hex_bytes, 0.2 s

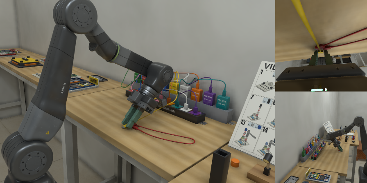R -23 369 797, -53 77 -37, 57 0 -82, 21. Base. Camera 385, 1 29 96, 100 -4 0

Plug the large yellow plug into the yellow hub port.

8298017E5800800800CED800800800
